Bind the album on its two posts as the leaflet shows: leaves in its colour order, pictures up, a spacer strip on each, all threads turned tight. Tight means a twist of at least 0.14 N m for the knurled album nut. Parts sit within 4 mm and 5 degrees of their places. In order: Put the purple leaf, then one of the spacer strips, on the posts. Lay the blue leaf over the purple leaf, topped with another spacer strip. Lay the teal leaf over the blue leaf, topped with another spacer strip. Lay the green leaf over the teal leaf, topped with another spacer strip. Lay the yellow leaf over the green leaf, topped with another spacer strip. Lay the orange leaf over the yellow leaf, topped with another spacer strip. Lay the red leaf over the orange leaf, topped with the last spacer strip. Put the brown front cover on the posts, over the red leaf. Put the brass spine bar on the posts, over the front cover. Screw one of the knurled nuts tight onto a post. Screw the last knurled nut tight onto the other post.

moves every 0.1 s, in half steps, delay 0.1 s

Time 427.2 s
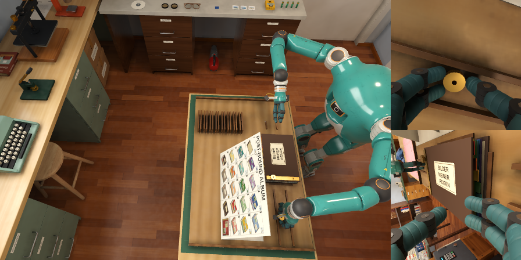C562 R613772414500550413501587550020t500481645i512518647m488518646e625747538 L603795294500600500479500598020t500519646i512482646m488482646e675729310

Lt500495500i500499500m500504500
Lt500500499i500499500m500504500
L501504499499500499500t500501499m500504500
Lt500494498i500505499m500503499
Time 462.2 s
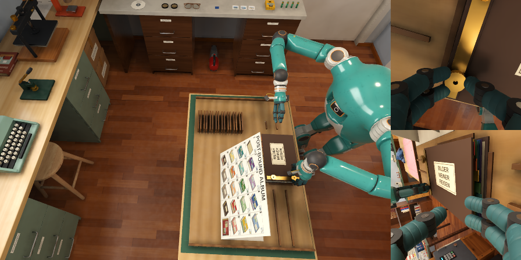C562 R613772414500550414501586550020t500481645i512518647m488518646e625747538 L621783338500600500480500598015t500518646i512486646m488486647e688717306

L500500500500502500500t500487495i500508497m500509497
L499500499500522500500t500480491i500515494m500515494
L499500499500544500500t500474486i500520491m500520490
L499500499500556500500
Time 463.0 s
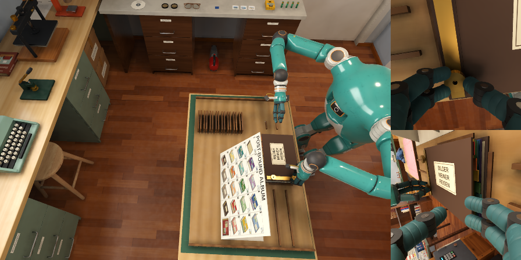C562 R613772414500550413501587550020t500481645i512518647m488518646e625747538 L622783338500600500533500594013t500517645i512486646m488487646e689718306

L499502499500558500500
L496504502500538500500i500525489m500513494
L494506503500516500500i500522490m500511494
hold
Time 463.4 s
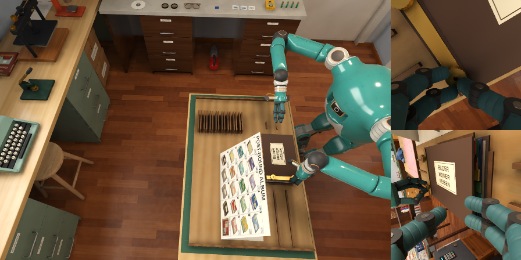C562 R613772414500550414501586550020t500481645i512518647m488518646e625747538 L622783337500600500562500579003t500510642i512485647m488496643e689718306

L496508504
hold
Lt500488494i500517493m500505497
Lt500502500i500504497m500492501
Lt500513503i500493499m500482503
Lt500516503i500492499m500480503
Lt500519505i500492500m500477504
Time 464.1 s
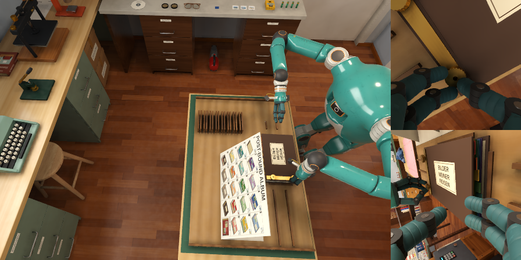C562 R613772414499550414501586550020t500481645i512518647m488518646e625747538 L622783338500600500562500578009t500512642i512481646m488492643e688718306

Lt500515503i500495500m500484502
L500500500t500504501i500499501m500495501
Lt500498499m500501500
L500486500t500496499m500503500
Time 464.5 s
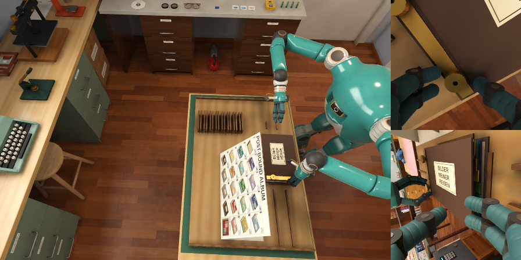C562 R613772414499550414501586550020t500481645i512518647m488518646e625747538 L621784338500600500563500578038t500529646i512475647m488473647e688719306

L499470501
L497464503
L497466503m500501500
L499478501
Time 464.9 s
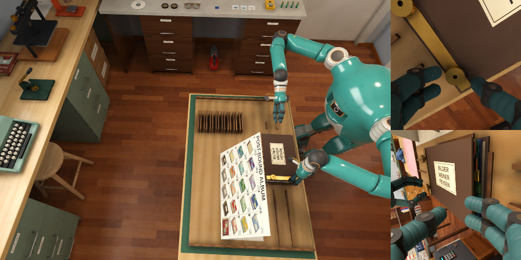C562 R613772414500550413501587550020t500481645i512518647m488518646e625747538 L621778338500600500562500578033t500526645i512476647m488475647e688717306

hold
hold
L500500500
L500500500500498500500t500499500i500501499m500501500
L500502500500484500500t500497500i500504499m500503500
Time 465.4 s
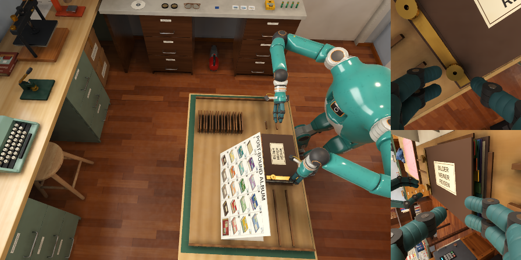C562 R613772414500550414501586550020t500481645i512518647m488518646e625747538 L621776339500600500562500578033t500526645i512476647m488476647e688717307

L500506500500464500500t500499500i500501500m500501500
L500510500500440500500t500497499i500503499m500503499e503496500
L500514500500422500500t500500501i500499500m500499500e501494501
L499512499500418500500m500499500e500498500
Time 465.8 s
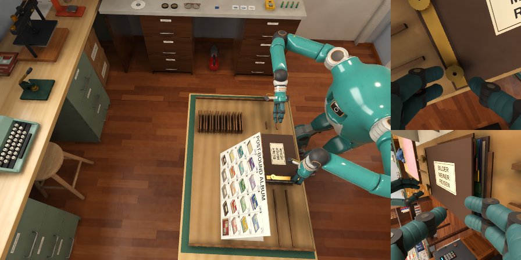C562 R613772414500550414501586550020t500481645i512518647m488518646e625747538 L621777339500600500533500594028t500523645i512479646m488478646e688716307

L499514499500422500500t500501501
L500514500500440500500
L501516499500462500500
L501518499500482500500
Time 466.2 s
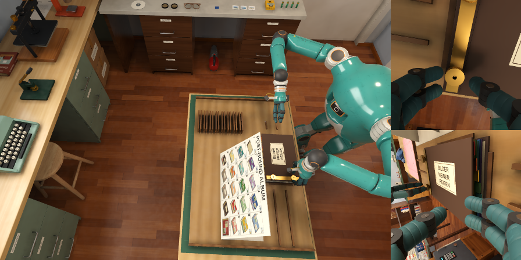C562 R613772414500550414501586550020t500481645i512518647m488518646e625747538 L621780338500600500484500599029t500524646i512478646m488477646e688717307

L500520500t500496499i500502500m500503500
L500514500501498501500t500494499i500504500m500504500
L500506500t500494500m500504500
L500502500500500500500t500496500i500504500m500504500
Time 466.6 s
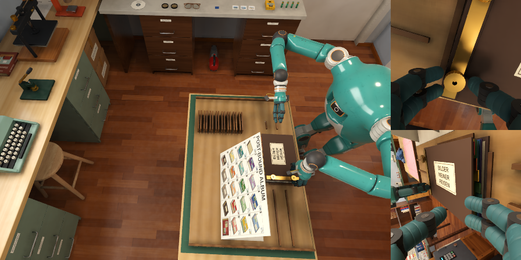C562 R613772414500550414501586550020t500481645i512518647m488518646e625747538 L621784338499600500478500598023t500520645i512480646m488480646e688718306

L500500500t500501500i500504500m500504500
Li500504500m500504500
Li500504500m500504500
Li500499500m500505500
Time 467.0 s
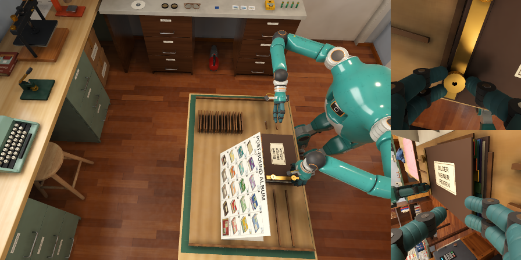C562 R613772414500550414501586550020t500481645i512518647m488518646e625747538 L621784338500600500479500598020t500520645i512483646m488484646e688718306

Li500499500m500505500
Lt500492497i500506498m500506498
Lt500484494i500513496m500511495
Lt500487496i500510497m500509496
Lt500487495i500510496m500510495
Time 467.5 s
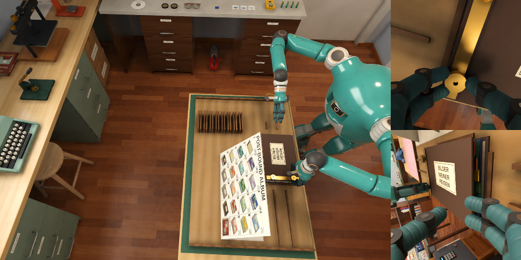C562 R613772414500550414501586550020t500481645i512518647m488518646e625747538 L621784338500600500479500598015t500518645i512485646m488486646e688718306

Lt500485494i500512496m500512495
Lt500482493i500514495m500514494
Lt500480491i500516494m500516493
Lt500478489i500517492m500518492
L500500500500502500500t500477488i500518491m500519491
L500500500500512500500t500477489i500518492
L500500500500524500500
L500498500500530500500
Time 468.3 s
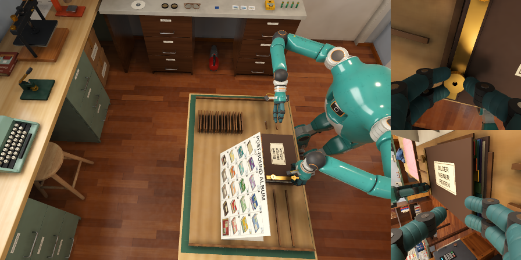C562 R613772414500550414501586550020t500481645i512518647m488518646e625747538 L621784338500600500485500599013t500517644i512486646m488486646e688718306

L500498500500530500500t500480490i500516493m500517492
L500500500500520500500t500486494i500512495m500512495
Lt500483492i500514494m500514494
L497498500500502500500t500481491i500516493m500516493
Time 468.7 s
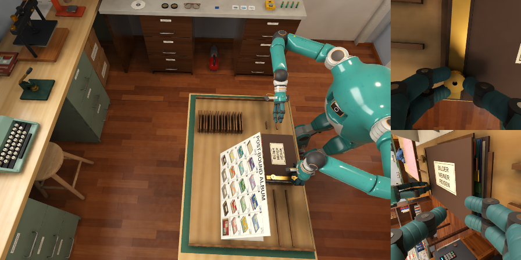C562 R613772414500550414501586550020t500481645i512518647m488518646e625747538 L621784338500600500503500600013t500516644i512486646m488487646e688718306

Lt500478490i500519492m500517493
hold
L499500499500510500500e500492503
L499500499500518500500m500517492
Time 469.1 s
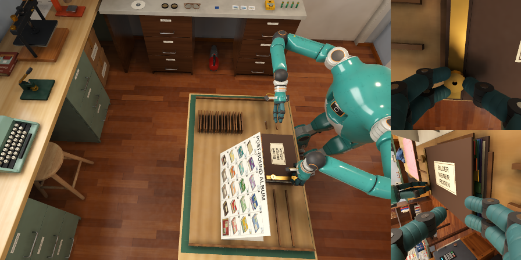C562 R613772414500550414501586550020t500481645i512518647m488518646e625747538 L621784338500600500506500600012t500516644i512486646m488487646e688718306

L497500500500522500500
L497500500500524500500
L497500500499516501500
hold
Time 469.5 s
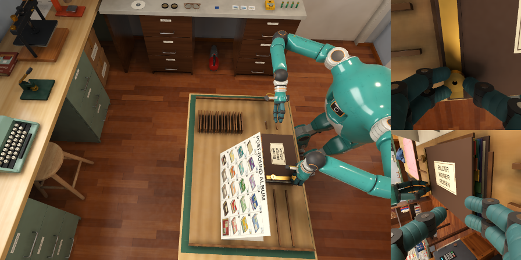C562 R613772414500550413501587550020t500481645i512518647m488518646e625747538 L621784338500600500519500598012t500516644i512486646m488488645e688718306

L497500500501504501500
hold
L497500500500502500500
hold
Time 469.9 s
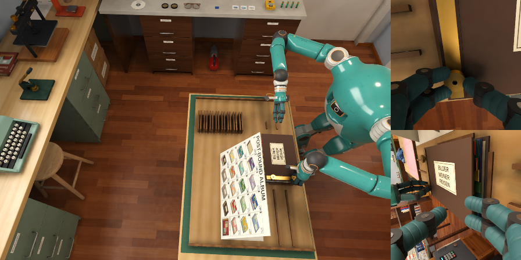C562 R613772414499550414501586550020t500481645i512518647m488518646e625747538 L621784338500600500520500598012t500516644i512486646m488488645e688718306

L497500500500508500500t500478489i500520491m500515493
L497500500500516500500
L497500500500520500500
L496500502499520501500
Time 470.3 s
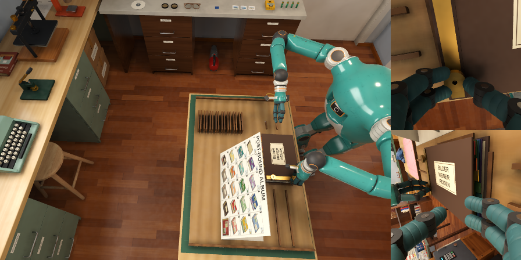C562 R613772414499550414501586550020t500481645i512518647m488518646e625747538 L621784338500600500527500596013t500517644i512485646m488489645e688718306

L496500502499514501500
L494500500501508501500
Li500522490m500513494
hold
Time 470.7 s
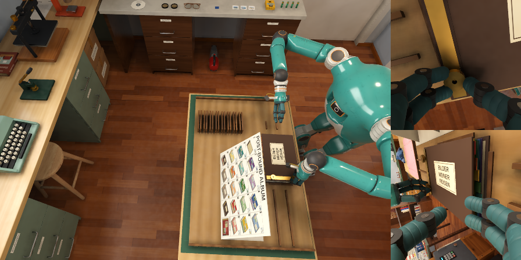C562 R613772414499550414501586550020t500481645i512518647m488518646e625747538 L622784338500600500533500594013t500517644i512485646m488489645e688718306

hold
L494500500499510501500
L494500500499520501500
L493500502500526500500
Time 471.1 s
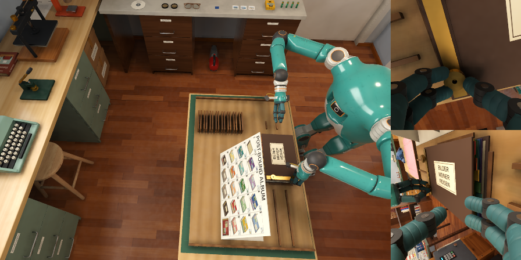C562 R613772414499550414501586550020t500481645i512518647m488518646e625747538 L622784338500600500539500592012t500517644i512485646m488490645e688718306

L493498502500524500500m500510495
L492498503501516501500
Li500523489m500508497
hold
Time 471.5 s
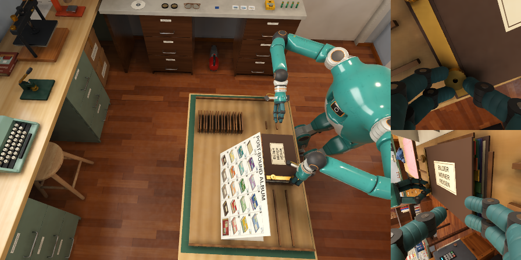C562 R613772414499550414501586550020t500481645i512518647m488518646e625747538 L622784338500600500549500587011t500516644i512484646m488492644e689719306

hold
Lt500487495i500513495m500504498
Lt500499500i500501500m500500499
Lt500501500i500499500m500498500
Lt500502500i500498500m500497500
Lt500503500i500497500m500496500
Lt500506500i500494500m500489500
Lt500508500i500494500m500485501
Lt500505500m500484501
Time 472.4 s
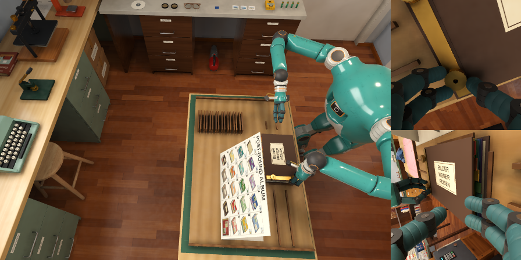C562 R613772414499550414501586550020t500481645i512518647m488518646e625747538 L621784338500600500549500587023t500522645i512479646m488485645e688718306

Lt500501500i500498500m500491501
Lt500499501m500498501
L500494500
L499478501
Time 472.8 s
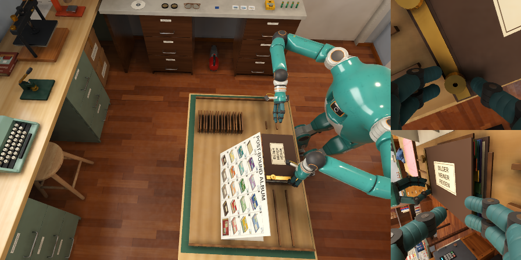C562 R613772414499550414501586550020t500481645i512518647m488518646e625747538 L621783338500600500550500587033t500525645i512476646m488474646e688718306

L497464503
L496460502
L496468502
L499484501
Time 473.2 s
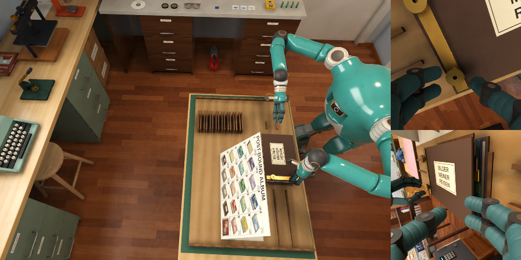C562 R613772414500550413501587550020t500481645i512518647m488518646e625747538 L620776339499600500549500587032t500525646i512476646m488476646e688717307

hold
hold
L500480500t500503500i500497500m500497500
L500458500t500512500i500488500m500489500e500482506
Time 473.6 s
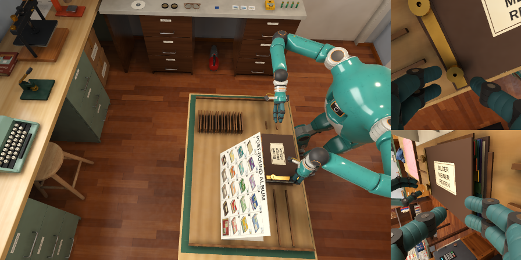C562 R613772414500550414501586550020t500481645i512518647m488518646e625747538 L620775339500600500549500587032t500525646i512476646m488476646e688716307

L508440500t500514500i500486500m500487500
L520432499m500489500
L538432497
L551442498
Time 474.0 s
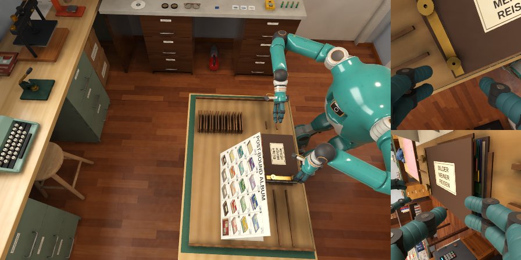C562 R613772414500550413501586550020t500481645i512518647m488518646e625747538 L623762339499600500549500587057t500538646i512463647m488464647e691712307

L548456498499500499500
L537468499
L520484499
hold
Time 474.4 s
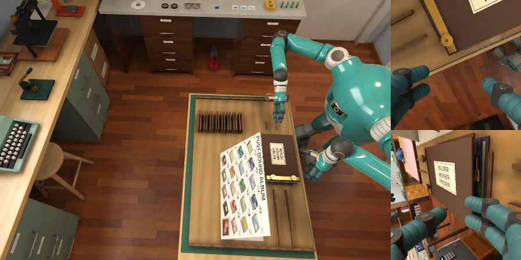C562 R613772414500550413501587550020t500481645i512518647m488518646e625747538 L632753338499600500549500587060t500539646i512462646m488462647e697711305

hold
hold
hold
hold
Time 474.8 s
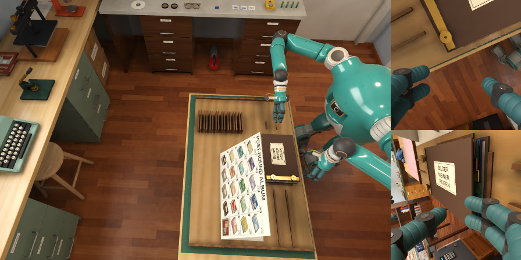C562 R613772414500550414501586550020t500481645i512518647m488518646e625747538 L632753338500600500549500587060t500539646i512462646m488462647e697711305

hold
hold
hold
hold
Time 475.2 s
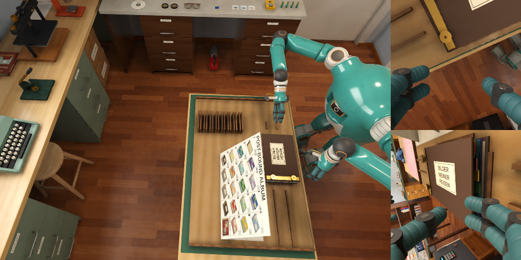C562 R613772414500550414501586550020t500481645i512518647m488518646e625747538 L632753338500600500549500587060t500539646i512462646m488462647e697711305

hold
hold
hold
hold
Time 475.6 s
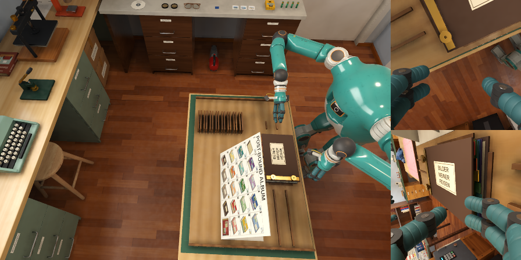C562 R613772414500550414501586550020t500481645i512518647m488518646e625747538 L632753338500600500549500587060t500539646i512462646m488462647e697711305

done
